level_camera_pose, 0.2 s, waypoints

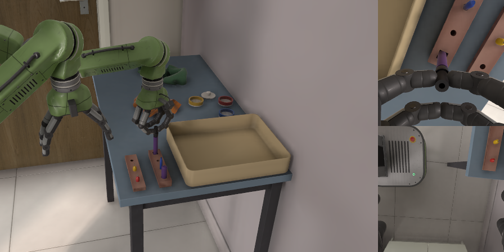R -236 555 819, 2 99 14, 91 -7 40, 126, tips 18 -74 147, 18 74 147, -18 74 147, -18 -74 147. L -77 692 1080, 0 100 0, -77 0 -64, 7, tips 18 12 130, 18 -11 130, -18 -6 129, -18 6 129. Base. Camera 789, 3 53 85, 100 -5 0
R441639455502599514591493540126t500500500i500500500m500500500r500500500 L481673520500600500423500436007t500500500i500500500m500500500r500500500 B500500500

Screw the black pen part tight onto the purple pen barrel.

L482674521500600500402500480000t500492496i500513493m500511493r500489493
